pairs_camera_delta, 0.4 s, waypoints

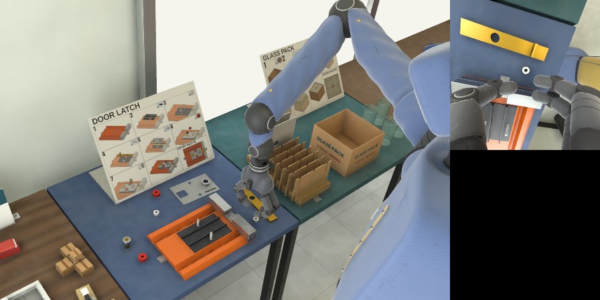R 94 194 1696, -4 78 63, 76 44 -49, 27, tips 0 -25 157, 15 24 159, -15 24 159. Base. Camera 1283, 7 -77 -64

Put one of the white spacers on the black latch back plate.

position x=+4 y=+12 z=+12 rotation rx=+0.0 ry=-0.1 rz=-0.4 grip=+4 thumb thumb_x=+0 thumb_y=-2 thumb_z=+1 index index_x=+0 index_y=+2 index_z=+1 middle middle_x=+0 middle_y=+2 middle_z=+1 | base forward=+0 left=+0 turn_left=+0.0
